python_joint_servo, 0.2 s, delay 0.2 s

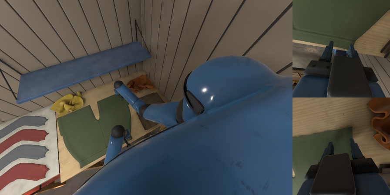R joints -5 27 64 -5 -72 15, 667 -180 40, 34 -5 -94, -15 -99 0, 54. L joints -46 -9 113 0 -104 38, 285 4 40, 0 1 -100, -15 -99 -1, 50. Torso joints 705. Base. Head -38 58. Camera 85 -43 836, 42 -33 -85, -62 -79 0
right.servo_j([-0.090, 0.465, 1.124, -0.082, -1.252, 0.254])
right.gripper.move(0.054)
left.servo_j([-0.806, -0.161, 1.970, -0.005, -1.815, 0.657])
left.gripper.move(0.050)
torso.move(0.705)
base.move(0.000, 0.000, 0.000)
head.move(-0.662, 1.010)

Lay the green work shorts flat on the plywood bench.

right.servo_j([-0.080, 0.478, 1.082, -0.080, -1.219, 0.244])
left.servo_j([-0.832, -0.152, 1.928, -0.002, -1.775, 0.680])
